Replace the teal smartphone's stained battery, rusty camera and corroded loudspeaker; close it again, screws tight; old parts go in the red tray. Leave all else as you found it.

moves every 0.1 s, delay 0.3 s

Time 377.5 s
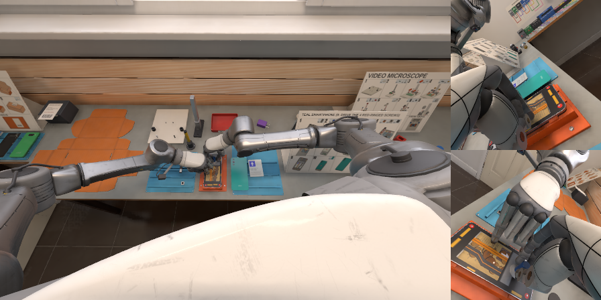C560 R487672335496600497400496500004t517538633i526558635m506559634r489540568e598606321 L479676320531595500405531500000t523452587i519448635m506453580r489456571e381598275 E482560

hold
hold
R500500499
R500501499
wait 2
R501501499 L500499499
hold
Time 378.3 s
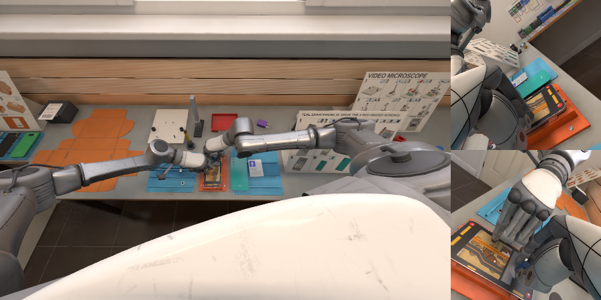C560 R487673336496600497400496500004t517538633i526558635m506559634r489540568e598606321 L479676320531595500405531500000t523452587i519448635m506453580r489456571e381599275 E482560

hold
L500501499
R500501499 L500504499
L500505499
L500504499
L500504499
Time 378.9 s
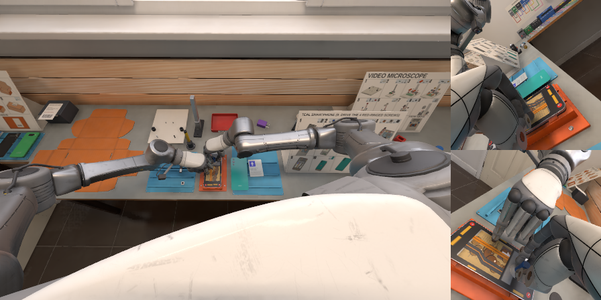C560 R487673336496600498400496500004t517538633i526558635m506559634r489540568e598606321 L479677320531595500405531500000t523452587i519448635m506453580r489456571e381599275 E482560

L500506499
L500507499
hold
hold
R500499499 L500508499
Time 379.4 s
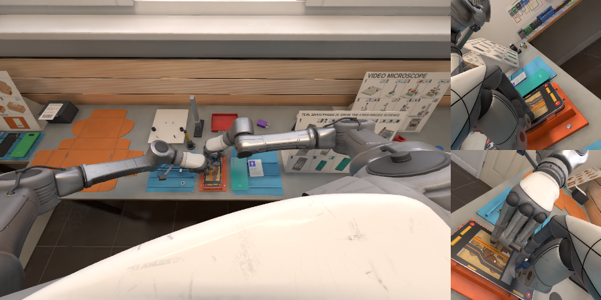C560 R487673336496600498400496500004t517538633i526558635m506559634r489540568e598607321 L479678320532595500405532500000t523452587i519448635m506453580r489456571e381600275 E482560

Li499500500
R500499499 L499509499
R500498499
R500497499 L500508499
R500496499 Li500501500
R500495499
R500495500
R501496500
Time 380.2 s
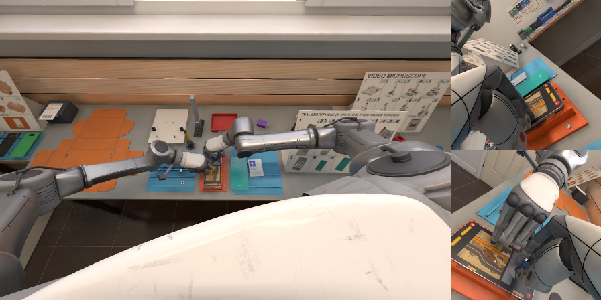C560 R487673336496600498400496500004t517538633i526558635m506559634r489540568e598606322 L479678320532595499405532500000t523452587i518448635m506453580r489456571e381600274 E482560

R501497500
R500497500
R500497500
hold
hold
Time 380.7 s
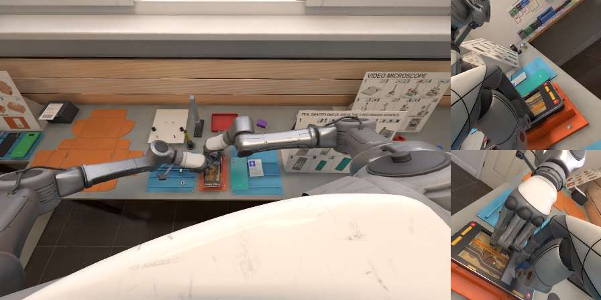C560 R487671336496600498400496500004t517538634i526558635m506559634r489540568e599606322 L479678320532595499405532500000t523452587i519448635m506453580r489456571e381600275 E482560

hold
L499506499
L497504499
L494499499
L489493499i500503499
L481486498
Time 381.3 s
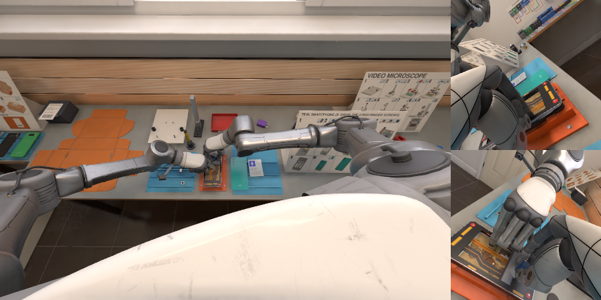C560 R487671336496600498400496500004t517538634i526558635m506559634r489540568e599605322 L479678320532595499405532500000t523452587i518448635m506453580r489456571e381600275 E482560

L473481495i500503499
Rr500498502 L466480491501500501500i500504499
L463480488
R500498499r500498502 L464482488i500499500
R500496499r500498502 L469485489
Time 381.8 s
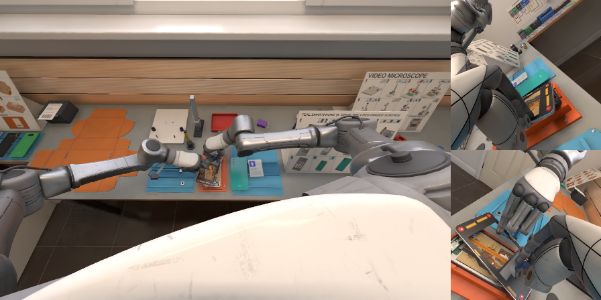C560 R487671335496600497400496501003t517539633i526558635m506559634r489540568e599605321 L470672318531595500405531500000t523452587i519449634m506453580r489456571e372593269 E482560

R500492499r500498502 L477489491i500498501
R500489499r500498502 L486493494
R500488499 L494497496
R500489499 L498499498500500501500
R500491499
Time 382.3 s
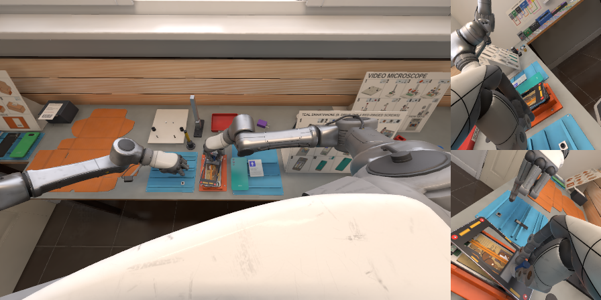C560 R487669335496600498400496500003t517539633i526558635m506559634r489536572e600604322 L454664313530595501405530500000t522452587i519450634m506453580r489456571e363585260 E482560

R501494500
hold
hold
hold
R504500500500503500500
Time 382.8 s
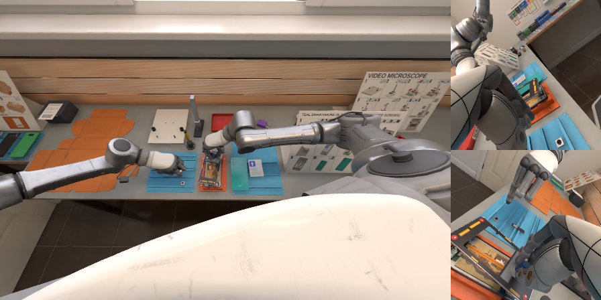C560 R487664336496600498400496500003t517539633i526558635m506559634r489535572e600602323 L453664313530596501404530500000t523452587i519449634m506453580r489456571e363585260 E482560

R508500502500506500500
R516500504500511500500
R522501507501517500500
R528502510501522500500
R532502512501525500500
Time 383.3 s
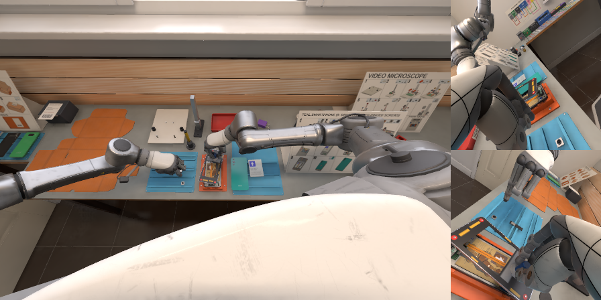C560 R490664336496600498400496506003t517539633i526558635m506559634r489535572e602603322 L453664313530595501405530500000t523452587i519449634m506453580r489456571e363585260 E482560

R534503512501527499500
R535503512501527499500
R534503512501527499500
R534503513501527499500
R534503513501528499500
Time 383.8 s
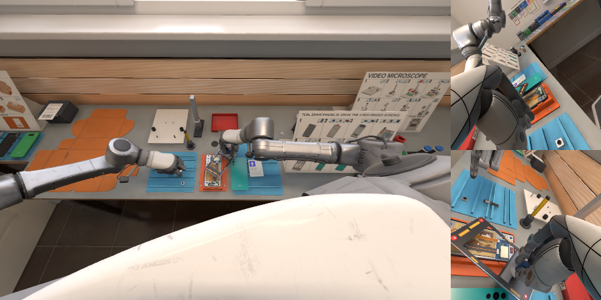C560 R507666343496600500414496551003t517539633i526558635m506559634r489535572e614611302 L453664313530596501404530500000t523452587i519449634m506453580r489456571e362585260 E482560

R535502513501528499500
R535503512501528499500
R533503512501527499500
R531504512502525499500
R528506510502522499500
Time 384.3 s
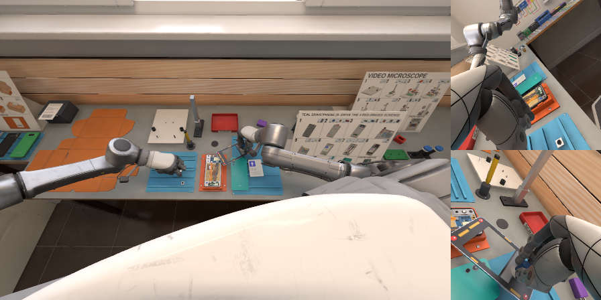C560 R523667350497600502444497583003t517539633i526558635m506559634r489535572e617617287 L453664313530595501404530500000t523452587i519449634m506453580r489456571e362585260 E482560

R521510508501518499500
R515514505500513499500
R507516502e493506495
R503517500501502499500e495504497
R500515500e495504498
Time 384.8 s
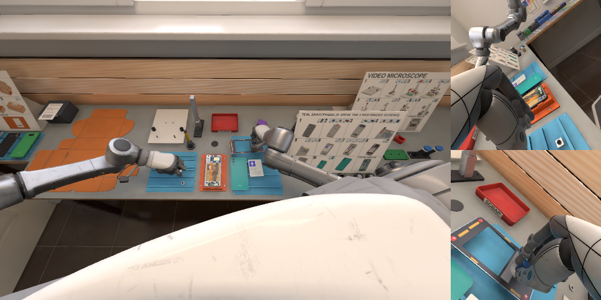C560 R538672356498600504482496598003t517539633i526558635m506559634r489535572e613624275 L453664313530596501404530500000t523452587i519449634m506453580r489456571e362585261 E482560

R500512499
R500507499
R500503499
hold
hold
